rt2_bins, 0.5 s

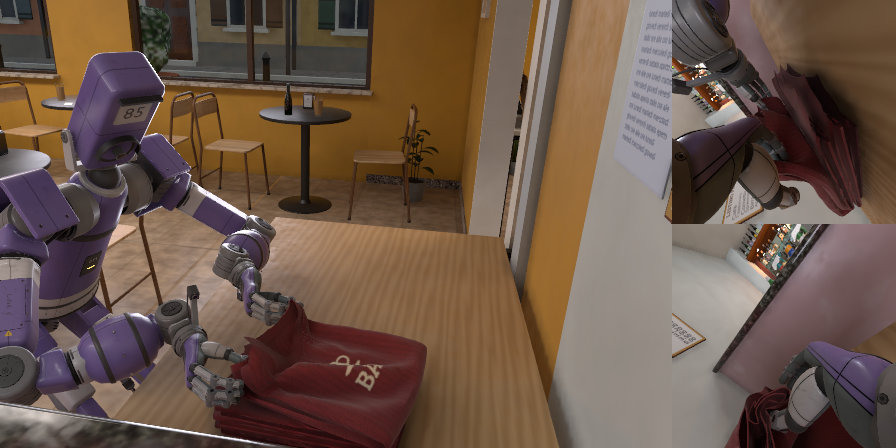R 636 -237 110, 99 12 -11, 12 -99 0, 40, tips 15 19 124, 21 75 125, 4 75 125, -13 75 121. L 610 -11 110, 99 12 -11, -12 99 0, 41, tips 15 -19 124, 21 -74 125, 4 -75 125, -13 -74 121. Base. Camera 1082 -892 698, -37 86 -36, 91 40 3

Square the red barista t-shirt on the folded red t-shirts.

0 101 123 132 125 146 128 148 128 128 128 128 128 128 128 128 128 128 128 128 100 125 132 125 147 128 147 128 128 128 128 128 128 128 128 128 128 128 128 128 128 128
